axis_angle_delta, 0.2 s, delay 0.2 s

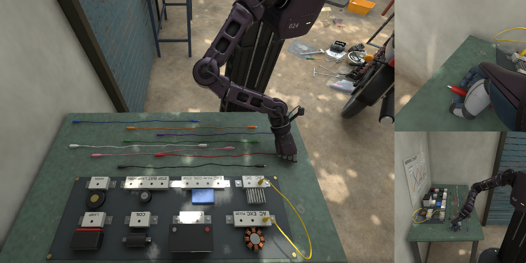R 480 -144 -2, 12 41 -90, 96 -29 0, 10, tips 15 24 90, 15 55 91, 6 37 62, -8 34 55, -18 33 50. Base. Camera 685 -581 636, -54 17 -83, 31 95 0

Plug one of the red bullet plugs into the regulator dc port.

position: -0.1 -0.1 -0.3; rotation: -0.38 0.87 -0.30 0.2; gripper: 0.3; thumb: -0.1 0.4 0.0; index: 0.0 -0.5 0.0; middle: 0.0 0.0 0.0; little: 0.0 0.0 0.0
base: 0.0 0.0 0.0
